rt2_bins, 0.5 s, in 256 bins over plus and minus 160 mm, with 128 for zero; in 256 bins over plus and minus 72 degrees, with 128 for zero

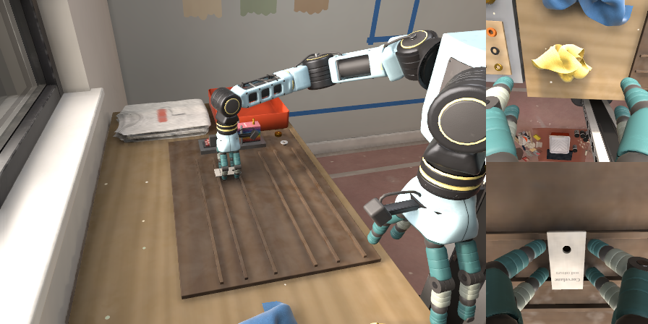R 529 -384 828, 0 0 -100, 4 100 0, 44, tips 19 -30 131, 19 30 131, -19 30 131, -19 -30 131. L 418 259 1071, 0 0 -100, 0 -100 0, 112, tips 19 66 131, 19 -66 131, -19 -66 131, -19 66 131. Base. Camera 704 509 1434, -20 -82 -54, -97 25 -1

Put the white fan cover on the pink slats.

0 128 128 128 128 128 128 203 128 134 128 128 120 127 128 119 127 128 137 127 128 128 128 128 128 128 0 128 128 128 128 128 128 128 128 128 128 128 128 128 128 128
